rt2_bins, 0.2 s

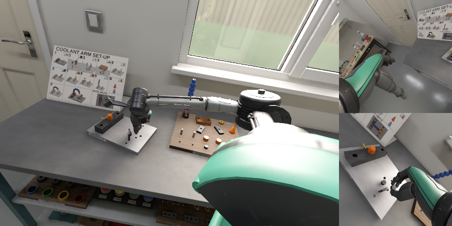R 506 -431 67, 0 1 -100, 64 -77 -1, 11, tips 15 35 124, 24 60 125, 6 60 125, -10 43 56, -22 42 51. L 556 -38 488, 0 0 -100, -100 0 0, 96, tips 15 12 123, 21 -106 124, 4 -106 125, -13 -107 122, -28 -104 102. Base. Head -53 26. Camera 135 -73 490, 45 -72 -53, -79 -60 14

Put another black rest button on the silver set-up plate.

0 129 129 124 128 128 127 255 128 128 128 128 128 128 128 128 128 128 128 128 128 128 128 128 128 128 128 128 128 0 128 128 128 128 128 128 128 128 128 128 128 128 128 128 128 128 128 128 128 128
